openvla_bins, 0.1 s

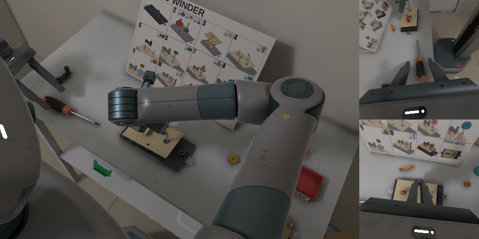R -51 2 917, 24 11 96, 84 47 -27, 9. L -385 -68 964, 61 64 47, -42 76 -49, 62. Base. Camera 850, 3 -53 -85

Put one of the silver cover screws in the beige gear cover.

128 130 130 130 124 127 1 128 128 128 128 128 128 124 128 128 128
